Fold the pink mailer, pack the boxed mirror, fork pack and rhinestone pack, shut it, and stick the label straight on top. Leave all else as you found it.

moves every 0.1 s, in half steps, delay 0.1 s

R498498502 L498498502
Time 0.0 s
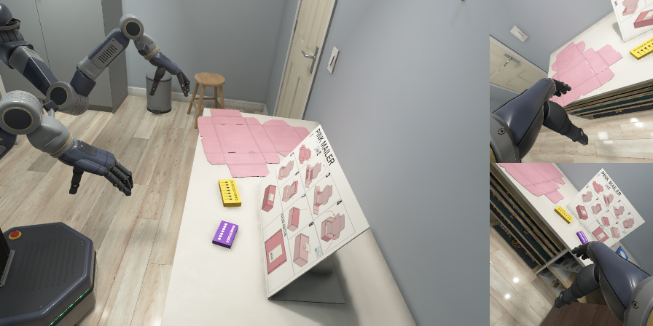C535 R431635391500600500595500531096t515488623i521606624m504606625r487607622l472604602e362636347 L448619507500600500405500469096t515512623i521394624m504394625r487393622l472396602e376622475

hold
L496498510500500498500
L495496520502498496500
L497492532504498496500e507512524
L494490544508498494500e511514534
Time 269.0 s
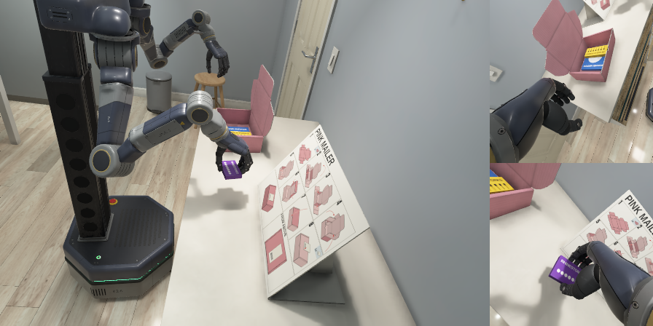C535 R508644444500600500593500536047t515515625i521576626m503576625r487576621l472572609e425641426 L482627600500600500419500558044t515483625i521424626m504424625r487423621l473421610e408628629

R495492604502458500500
R495492602500460500500
R495494602500460500500e543488497
R495494602502460500500e549484498
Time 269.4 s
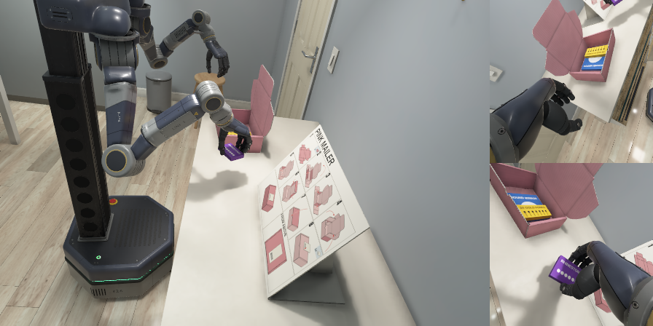C535 R507643467500600499577501564047t515515625i521576626m503576625r487576621l472572609e433640426 L482627600500600500419500558044t515483625i521424626m504424625r487423621l473421610e408628629

R495494602502460498500e556484503
R495494602502460498500e561482508
R495494602502460500500
R497492602500460500500
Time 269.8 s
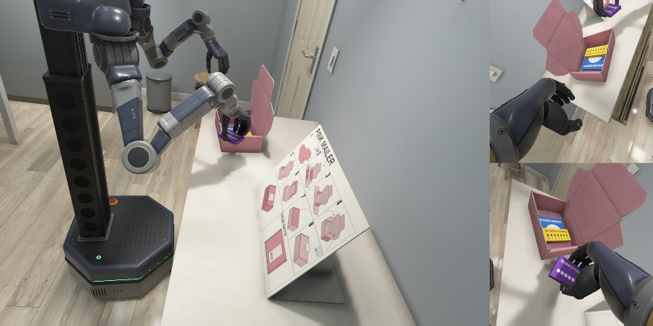C535 R507642490500600500554500584047t515515625i521576626m503576625r487576621l472572609e445636427 L482627600500600500419500558044t515483625i521424626m504424625r487423621l473421610e408628629

R495492602500460498500
R495492602502460498500
R495494602502460500500
R495494602502460500500e570464549
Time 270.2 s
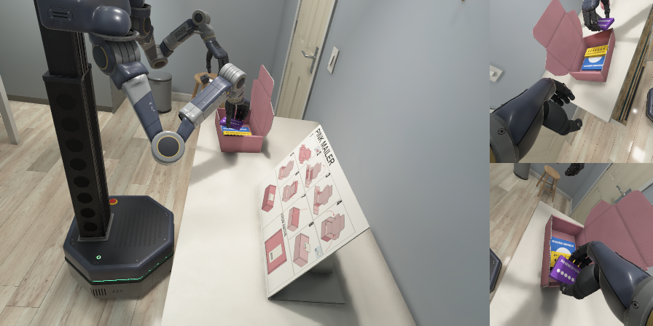C535 R506640513500600500525500597047t515515625i521576626m503576625r487576621l472572609e461630433 L482627600500600500419500558044t515483625i521424626m504424625r487423621l473421610e408628629

R495492602502460498500
R497494600502460498500
R502506597502462500500
R509524586500466500500
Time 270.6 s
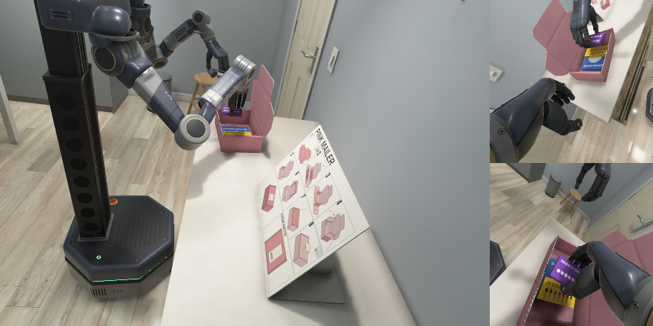C535 R505640536500600500494500600047t515515625i521576626m503576625r487576621l472572609e476622447 L482627600500600500419500558044t515483625i521424626m504424625r487423621l473421610e408628629

R521554555500480498500
R529580522t499523496m501492499e493516521
R520588501e481526504
R509578495e480528499
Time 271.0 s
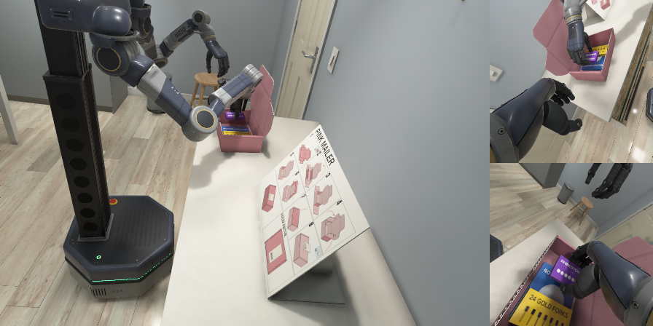C535 R510653547500600499481501598047t514515625i521576626m504576626r487576621l472572609e480621459 L482627600500600500419500558044t515483625i521424626m504424625r487423621l473421610e408628629

R501556496
R498532498
R498514498
hold
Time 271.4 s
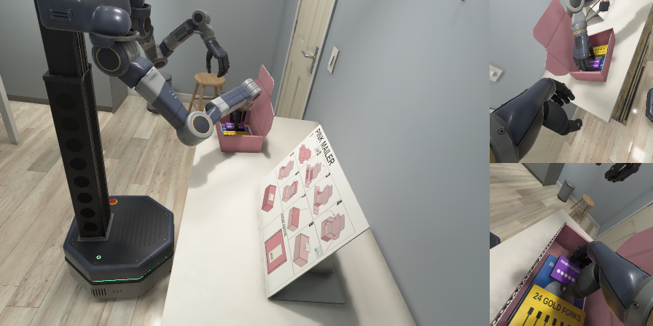C535 R511664547500600500481500598047t514514625i521576626m504576626r487576621l472572609e476626459 L482627600500600500419500558044t515483625i521424626m504424625r487423621l473421610e408628629

hold
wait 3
R499498496
hold
hold
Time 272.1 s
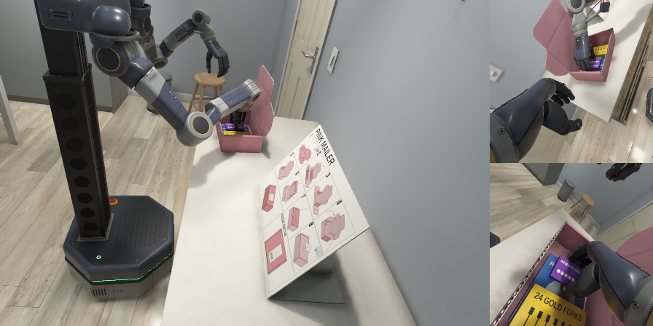C535 R511664546500600500482500598047t514514625i521576626m504576626r487576621l472572609e476626458 L482627600500600500419500558044t515483625i521424626m504424625r487423621l473421610e408628629

hold
Rt500512498i500494499m500496499r500499500
Rt501500500i500499500m500499500r500499500
Rt500498500i500502500m500502500r500502500l500502500
Rt500498500i500503500m500503500r500503500l500503500
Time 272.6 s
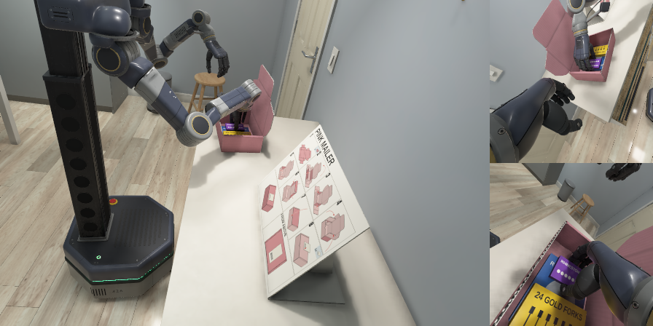C535 R511664546500600500482500598050t515512625i521577626m504577626r487577622l472572609e476626458 L482627600500600500419500558044t515483625i521424626m504424625r487423621l473421610e408628629

Rt499497500i500504500m500504500r500505500l500505500
Rt500494500i500507500m500508500r500508500l500512500
Rt500493500i500509500m500510500r500509500l501513500
Rt501495500m500507499
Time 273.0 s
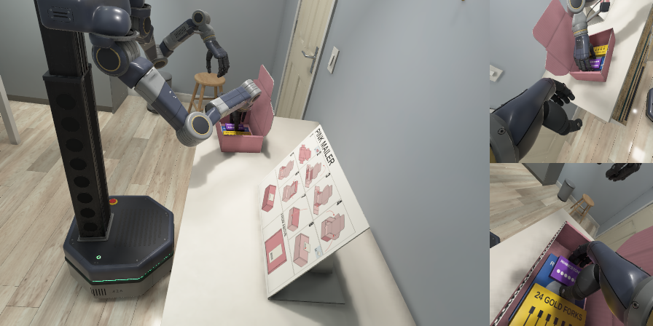C535 R511664546500600500482500598063t514507625i521584626m504585626r487585622l472584609e476626458 L482627600500600500419500558044t515483625i521424626m504424625r487423621l473421610e408628629

Rt501498500
hold
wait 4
R498482498
R496452498
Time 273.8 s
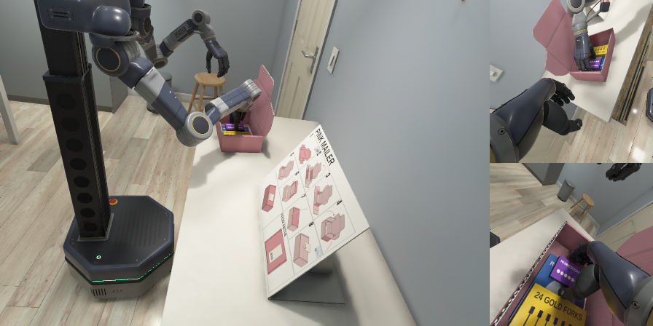C535 R511664546500600500482500598068t515505625i521588626m504588625r487588622l473588609e476626458 L482627600500600500419500558044t515483625i521424626m504424625r487423621l473421610e408628629

R494424497
R489408494
R486410484500508500500e518468484
R488424466500524500500e504482466
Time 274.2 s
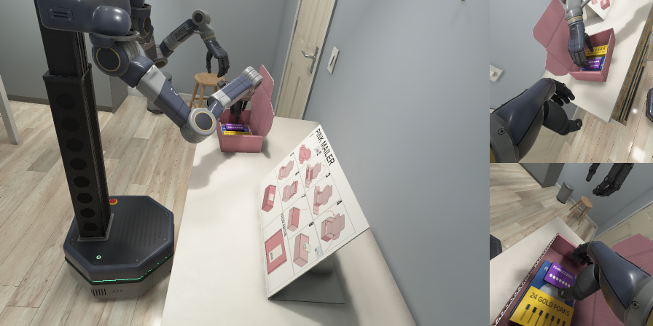C535 R510650546500600500482500598068t515505625i521588626m504588625r487588622l473588609e480621458 L482627600500600500419500558044t515483625i521424626m504424625r487423621l473421610e408628629

R491446448500540502500e488500452
R495464433502552502500
R496476425500558500500
R496478425500560500500
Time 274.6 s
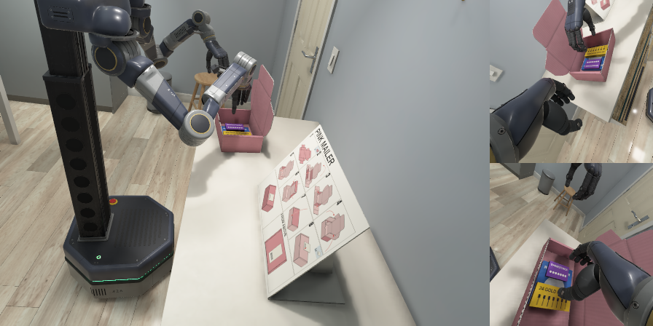C535 R508637535500600501510499600068t515505625i521588626m504588625r487588622l473588609e477621448 L482627600500600500419500558044t515483625i521424626m504424625r487423621l473421610e408628629

R494480423500554502500
R495482417500542502500
R494484408498528500500e460508450
R493486402498514500500e454506448
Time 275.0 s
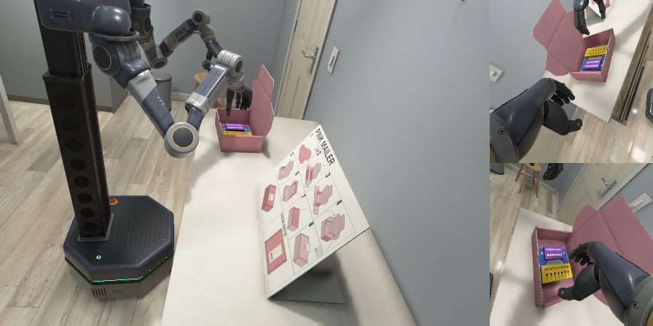C535 R507632518500600501548499588068t515505625i521588626m504588625r487588622l473588609e468626437 L482627600500600500419500558044t515483625i521424626m504424625r487423621l473421610e408628629

R493488398500506502500e450508451
R493490396500504502500e447508457
R491490398e449508461
R491490398498502500500e450506465
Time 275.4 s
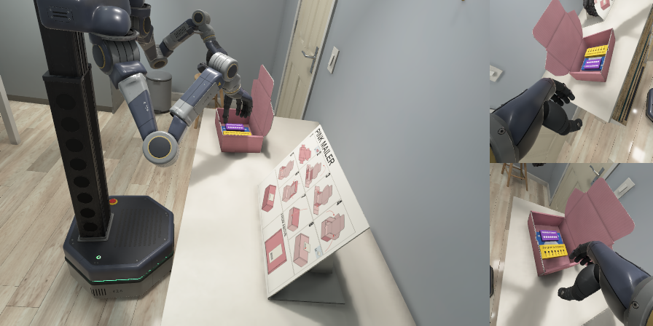C535 R506630496500600501555499583068t515505625i521588626m504588625r487588622l473588609e457628426 L482627600500600500419500558044t515483625i521424626m504424625r487423621l473421610e408628629

R493490398498504500500e452502468
R493490398500504500500
R494492421
R497496463
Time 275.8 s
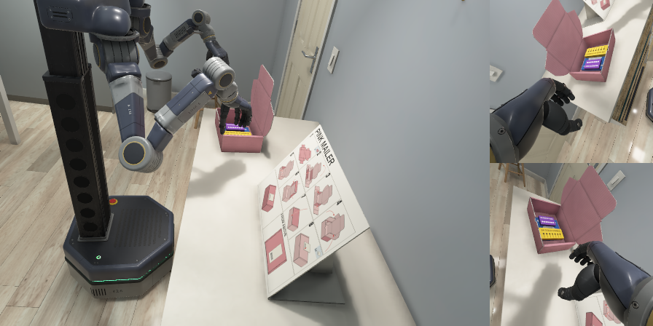C535 R505628471501600501558499582068t515505625i521588626m504588625r487588622l473588609e444629418 L482627600500600500419500558044t515483625i521424626m504424625r487423621l473421610e408628629

R499498494
hold
hold
hold
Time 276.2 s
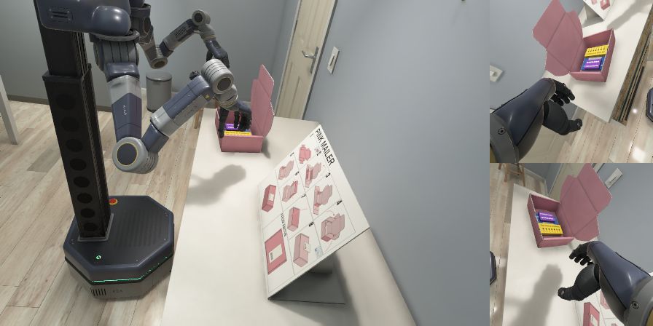C535 R505627468500600501557499582068t515505625i521588626m504588625r487588622l473588609e444629418 L482627600500600500419500558044t515483625i521424626m504424625r487423621l473421610e408628629

hold
R498500500500502500500
hold
hold
hold
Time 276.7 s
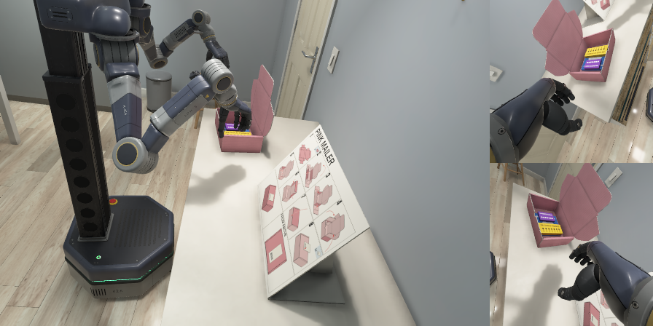C535 R505627468500600501558500581068t515505625i521588626m504588625r487588622l473588609e444629418 L482627600500600500419500558044t515483625i521424626m504424625r487423621l473421610e408628629

R498494500 L498494500
R498482500e502480498 L498482500e502484500
R498466500e500464498 L498466500e500468500
R496454499e504454499 L498454500e502456502
R496450499e506454499 L498450500e505454505
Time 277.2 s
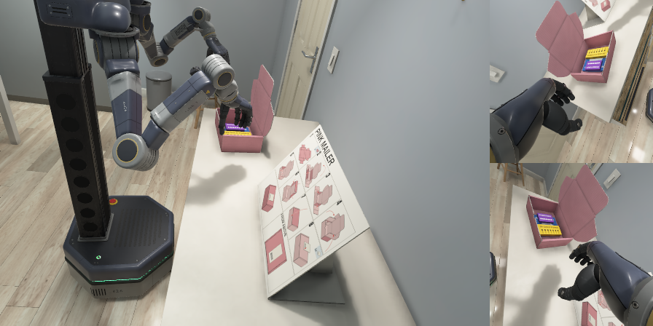C535 R505623468500600500558500581068t515505625i521588626m504588625r487588622l473588609e444625418 L482623600500600500419500558044t515483625i521424626m504424625r487423621l473421610e408624630

R498454502e506456499 L498454500e504456502
R498460500e502460500 L498460500e500460500
R498462500e502462502 L498462500e500462498
R498466500e500464502 L498464500e499464496
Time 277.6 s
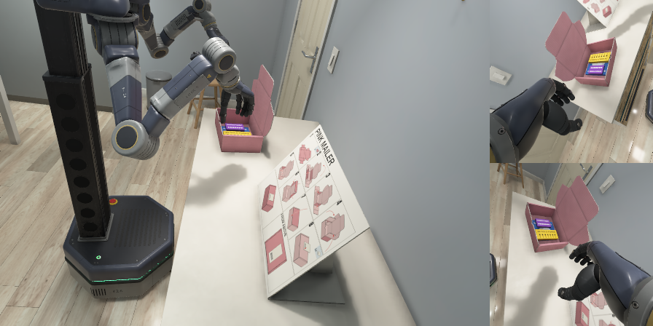C535 R505613469500600500558500581068t515505625i521588626m504588625r487588622l473588609e444615417 L482613600500600500419500558044t515483625i521424626m504424625r487423621l473421610e409614630

R498476500e494470503 L498476500e495472493
Re496486503
hold
hold
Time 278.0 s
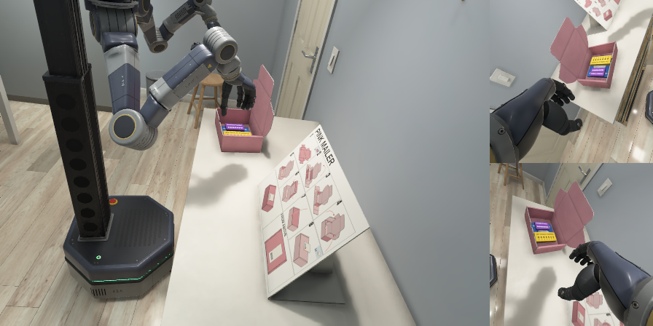C535 R504608469500600501558500581068t515505625i521588626m504588625r487588622l473588609e443610418 L482608600500600500419500558044t515483625i521424626m504424625r487423621l473421610e408609629

hold
hold
R503492539505510495500t500506500i500494500m500493500r501493500l499493500 L507520465498512498500
R510486578509520489500t500512500i500489500m500488500r501488500l499488500 L517544432498524498500
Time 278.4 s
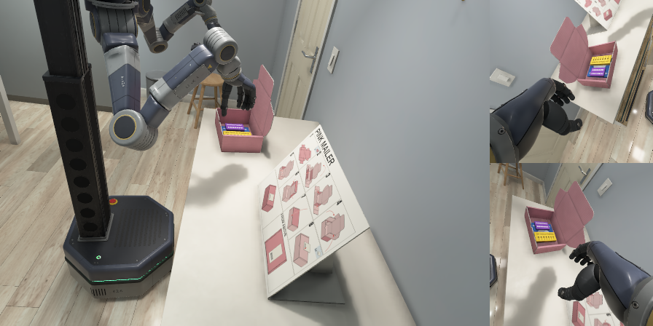C535 R505608469500600501558500581068t515505625i521588626m504588625r487588622l473588609e443610418 L482608600500600500419500558044t515483625i521424626m504424625r487423621l473421610e408609629

R514486595512522487500t500512500i500489500m500488500r500488500l499489500 L522554420498530498500
R514486595512524485500t500511500i500488500m500488500r500488500l500489500 L524552420496530498500
R512486592512524485500t500510500i500488500m500489500r500489500l500495500 L522552420496528498500e523518477
R510484590512524485500t500510500i500494500m500495500r500495500l500495500 L520552422496528498500e523514479
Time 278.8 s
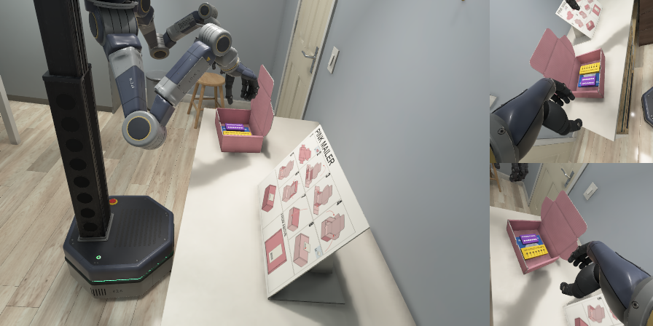C535 R509605490511599508572486568040t515519625i521573626m504573625r487573622l472572609e452613427 L488621582501600498434503575044t515483625i521424626m504424625r487423621l473421610e414615622

R510484592512524485500t500503500i500495500m500495500r500496500 L520552422497530496500e527512475
R514484593512522485500t500504500 L522552420497530496500
R523480588509522489500t500504499i500495499 L522552422496528498500
R534474581507522493500t500503500i500499500 L524552422496528498500
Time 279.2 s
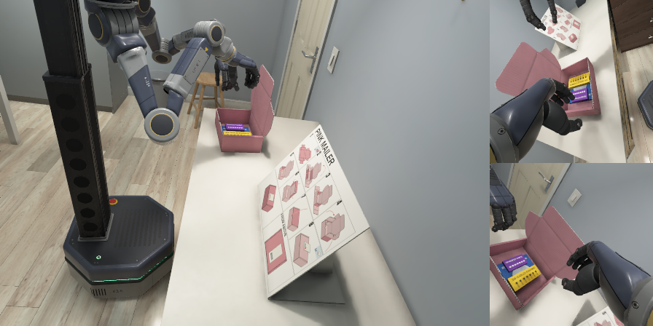C535 R512602508522597513579475555027t515525625i521567626m504567625r488568622l472570609e459613434 L493631566502600495451505587044t515483625i521424626m504424625r487423621l473421610e419617618

R545466570502522498500t500501500e583448557 L526556425498534498500
R554460564500520502500e583434561 L523560430498538498500
R563460559499518504500e568436565 L515562447498528498500
R562472552499516504500e549448561 L504562468500516498500
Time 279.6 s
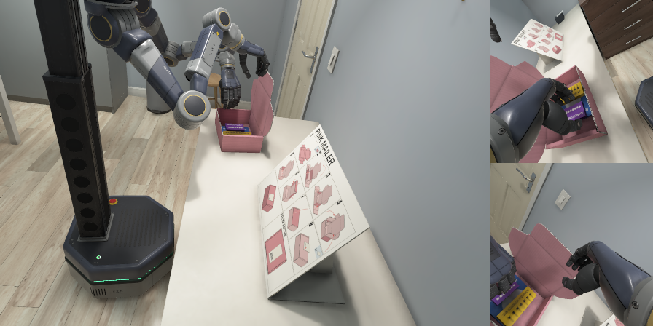C535 R524594526525596511588473539024t515528625i521566626m504566625r488567622l472569609e481599451 L499646548501600493477507597044t515483625i521424626m504424625r487423621l473421610e431617611

R548502534500510500500 L486548482
R532530514 L475530491
R516526500500500500500 L482512496498500498500
L492502497
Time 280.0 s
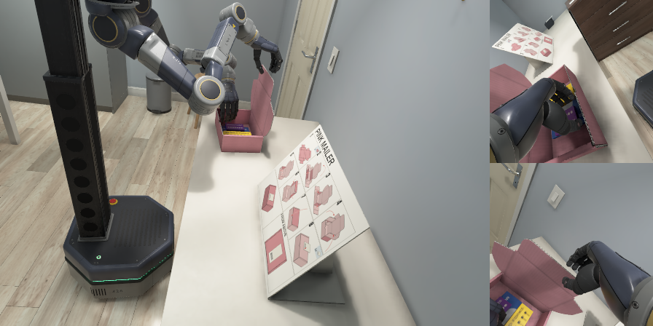C535 R534595533524597509590475534024t515528625i521566626m504566625r488567622l472569609e483597456 L497655545501600493482507598044t515483625i521424626m504424625r487423621l473421610e428620609

hold
R498500500
R498500500t500507500i500496500m500495500r500495500l500494500
Rt499508500m500493498r499492498l499495501
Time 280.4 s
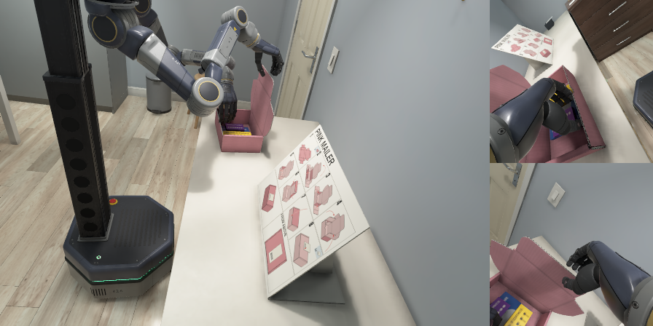C535 R535596533524597509591475534024t515528625i521566626m504566625r488567622l472569609e482597456 L496655544502600493482507598044t515483625i521424626m504424625r487423621l473421610e427621609

Rt499509500i501496500m500493498r499492498l499495500 Li501499500
Rt500507500i500496500m500493497r500492497l500495500
Ri500496500m500493498r501493498l501494499
Ri500496500m501494498r501494498l501495500
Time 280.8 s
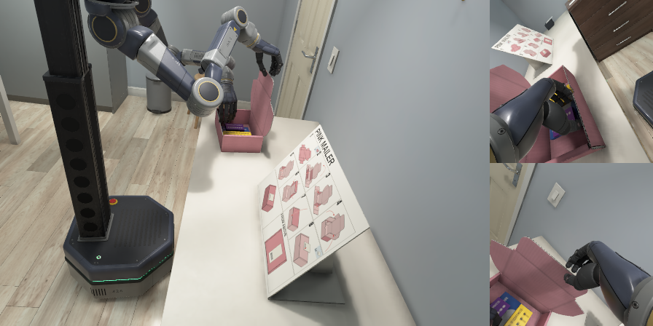C535 R535597533524597509590475534008t515537625i522561626m504558623r487558620l471563610e482597456 L496655544502600493482507598044t515483625i521424626m504424625r487423621l473421610e427621609

Ri500496500m501494498r501494498l501496500
Ri500496500m501495498r501494498
hold
Rm500495498
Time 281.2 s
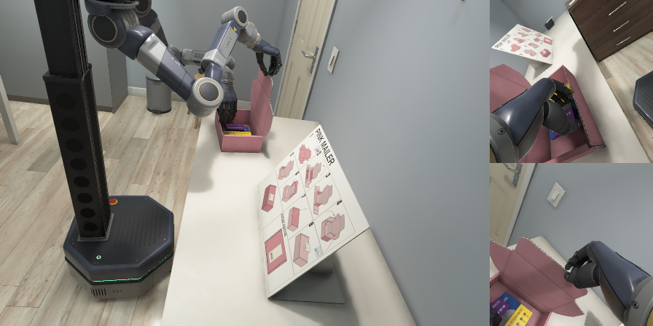C535 R535597533524597509590475534000t515539625i521556626m505551621r488550617l472557610e482597456 L496655545501600493482507598044t515483625i521424626m504424625r487423621l473421610e427621609

Rt500502499m500494498 Li499500500
Rt500503498m500494497 Li499500499
Rt499503498m500493496
R494500497500500498500t499505497m500493495
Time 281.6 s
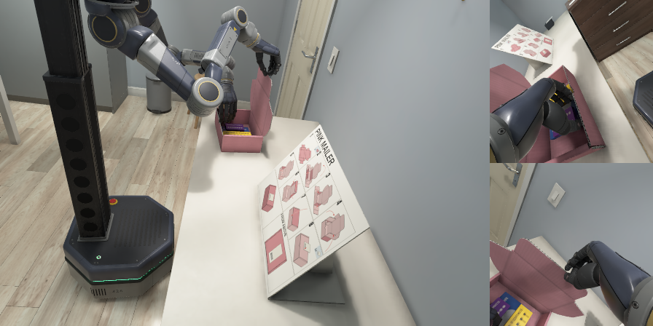C535 R535596533524597509590475534000t515537625i521555626m505549621r489548616l473557610e482597456 L496655544501600493482507598044t515483625i521424625m504424625r487423621l473421610e427621609

R477502493503502492500t499507498 Li500500501
R457504488504502486500
R447508487507500479500
R449512487510500473500t502503500m501501500e454550470
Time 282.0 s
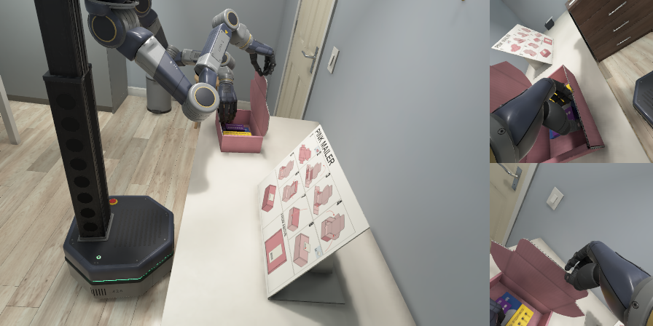C535 R529597532531594511588467533000t514537624i521555626m503548620r489547616l473557610e480601454 L496655545501600493482507598044t515483625i520423626m504424625r487423621l473421610e427621609

R459514491512500471500t503504500e448550469 Li501500500
R471518492512500471500t503506500
R474522495512500471500t503506500i499499499m501498499
R474530495510500473500t501505499m501496499
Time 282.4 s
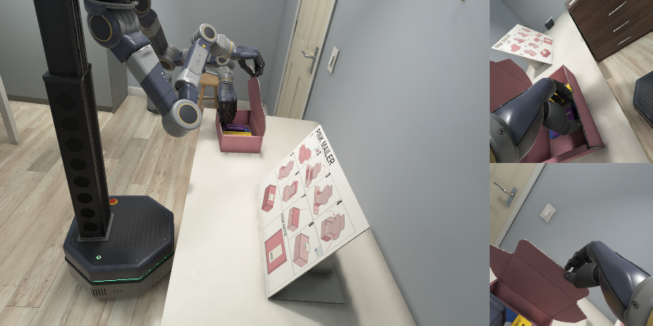C535 R522599530552583519578445529000t516540625i521556626m504551620r489547616l473557610e468612447 L496655544502600493482507598044t515483625i521424626m504424625r487423621l473421610e427621609

R478538495510500473500m501497500 Li501500499
R484544498509500475500e399550485
R494538501506500487500t498499499i501498500r500500501
Rt496497499i501497500
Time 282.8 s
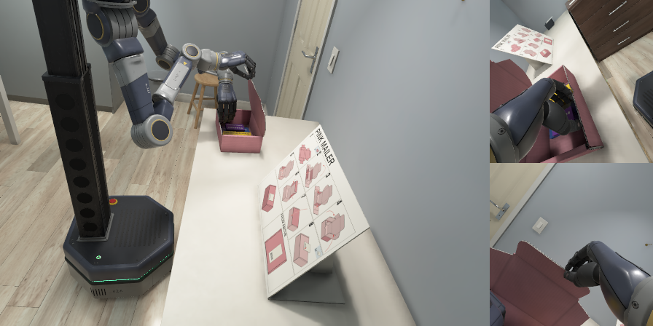C535 R516602529569568525564427525000t517540625i521556625m504552620r489548616l473557610e449624443 L496655544502600493482507598044t515483625i521424625m504424625r487423621l473421610e427620609

Rt495497498i501496499r500501502
Rt495498498i500496499m500498500r499502502
Rt497500499r499503502 Li499500501
Rt501502501i499498499r499505503
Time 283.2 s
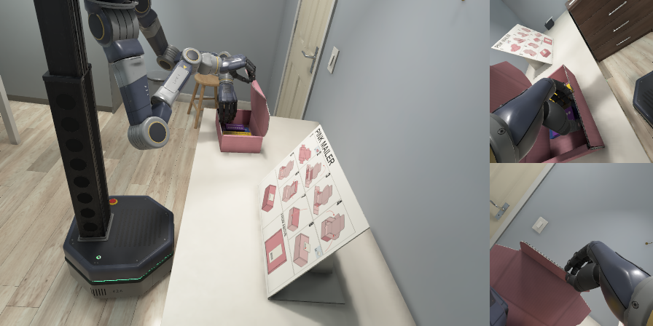C535 R518604529569568525564427524000t511537623i522553625m505550621r489546616l473557610e446625443 L496655544501600493482507598044t515483625i522424625m504424625r487423621l473421610e427620609

R498510502t503502501i499500499r499506502
R494524499500500500500t504502501i499503500r500506502
R488538498502500496500i499503500
R488546498t503502501r501499499
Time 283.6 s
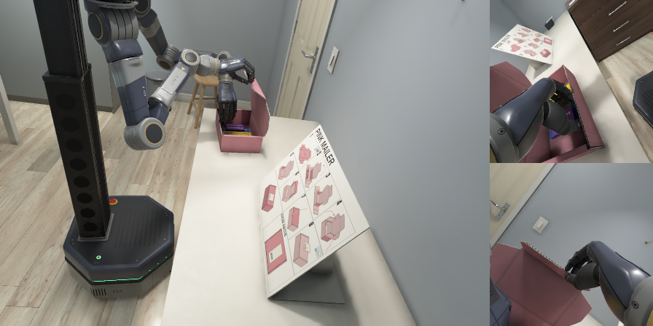C535 R516606529569568525563426524000t514538624i521555625m504551621r488552618l473557610e443626443 L496655544502600493482507598044t515483625i521424626m504424625r487423621l473421610e427620609

R492548501t503503500i500499500r500496498
R498550502
R502550502t502505498
R510546503t501505498
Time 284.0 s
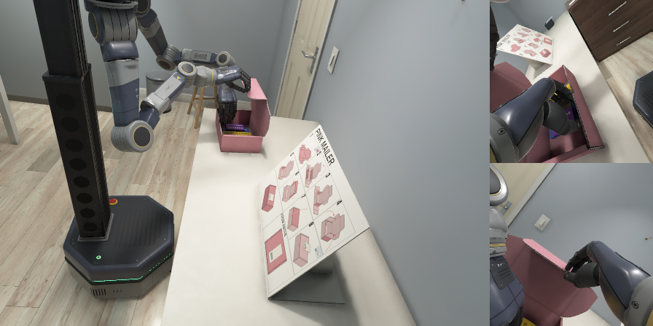C535 R515615529570567526562425523000t516539625i521555625m504551621r488549617l473557610e435628441 L496655544501600493482507598044t515483625i521424626m504424625r487423621l473421610e427620609

R516540504t499504498
R520534505
R524528505
R522522505
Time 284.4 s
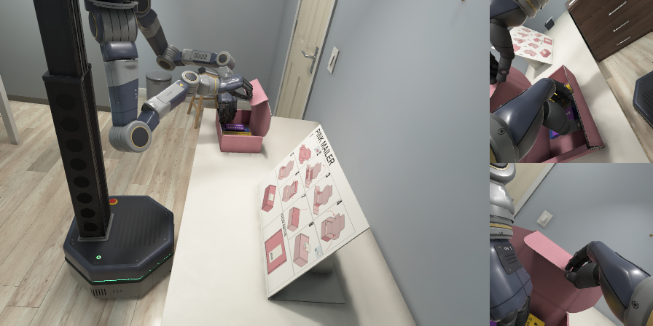C535 R519622529570567526563425523000t516542623i521555625m505550621r488548616l473557610e433628441 L496655544502600493482507598044t515483625i521424626m504424625r487423621l473421610e427620609

R518520502t499497501i501498500
R512516502i501497499
R506510501i501495499
R504506501i500495499
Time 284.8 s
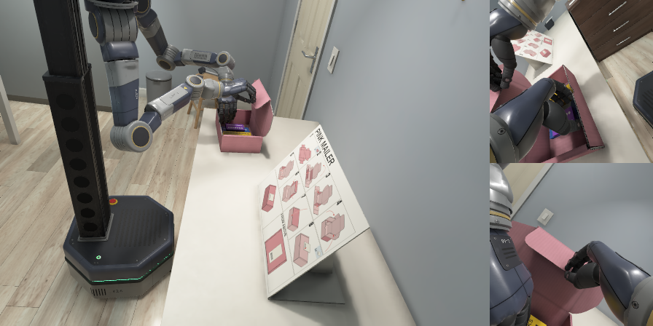C535 R522625530570567526563426523000t516540624i522554625m505549621r488548616l473557610e433629443 L496655544502600493482507598044t515483625i521424626m504424625r487423621l473421610e427620609

hold
Ri499499499
Ri499502500
R494506497498500502500t500496500i500508500m499510504r499511505l500505500 L500498500i501500499
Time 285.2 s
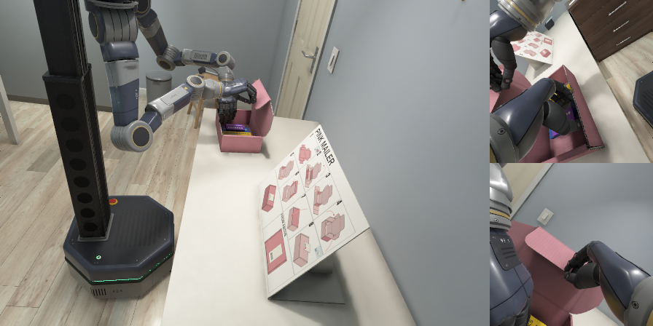C535 R522625530570567526563426523000t515539624i521553625m505549621r488548616l473557610e434629443 L496655544502600493482507598044t515483625i521424626m504424625r487423621l473421610e427620609

R472512486495500505500t500487500i500517500m499517504r500516505l500513500 L512496502500502500500
R453516476494498513500t500479500i500527499m500525504r500526504l499518500 L524494501
R457510472488492527500i499525497r500519501l500512500 L525494497502486500500
R471500474483486538500i500511500m500513501l500510499 L521496493504466502500i499500501
